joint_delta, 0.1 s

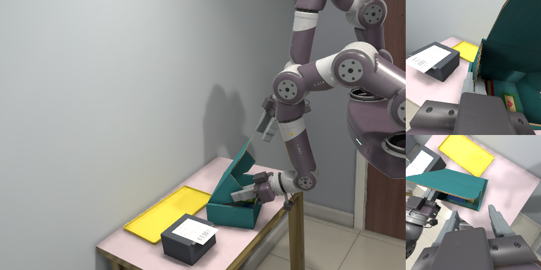R joints -11 8 29 131 0 -18 -4, 403 -125 244, 50 9 -86, 24 -97 4, 64. L joints -25 57 41 96 13 -83 3, 498 40 114, 92 -18 -34, -19 -98 0, 6. Torso joints 807. Base. Camera 411 1091 777, 15 -91 -39, -99 -11 -12

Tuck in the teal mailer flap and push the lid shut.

R490511452459514615412524 L497522507480505471500495 B500500500
